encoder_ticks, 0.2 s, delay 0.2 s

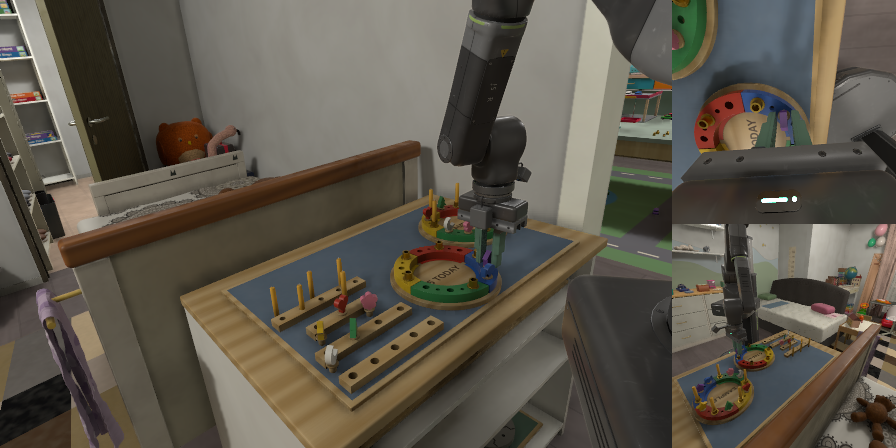R joints -35 61 97 0 22 -113, 458 199 54, 0 0 -100, -52 -85 0, 21. Torso joints 421. Base. Camera -276 232 439, 87 32 -39, 31 -95 -9
1649,2745,3153,2044,2295,762,21,421,0,0,2048

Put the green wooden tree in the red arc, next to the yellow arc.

1639,2697,3171,2044,2324,770,21,421,0,0,2048
